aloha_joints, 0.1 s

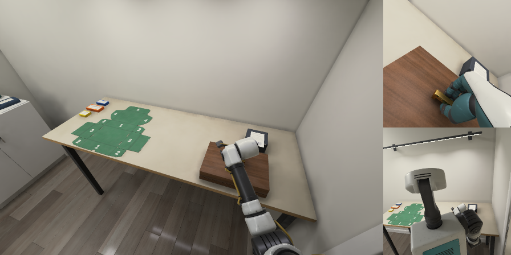R joints 15 14 95 -3 -78 30, 512 -357 80, 0 3 -100, 87 -50 -2, 0, tips 15 37 124, 21 54 125, 5 50 124, -13 54 121, -27 56 109. Torso joints 442. Base. Camera 75 -26 706, 75 -19 -63, -25 -97 0
[0.270, 0.244, 1.659, -0.049, -1.368, 0.525, 0.00, 0.015, 0.037, 0.124, 0.021, 0.054, 0.125, 0.005, 0.050, 0.124, -0.013, 0.054, 0.121, -0.027, 0.056, 0.109, 0.442, 0.000, 0.000, 0.000]

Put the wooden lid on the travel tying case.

[0.268, 0.247, 1.662, -0.046, -1.370, 0.526, 0.01, 0.015, 0.036, 0.124, 0.021, 0.055, 0.125, 0.005, 0.051, 0.124, -0.013, 0.055, 0.121, -0.027, 0.057, 0.109, 0.442, 0.000, 0.000, 0.000]
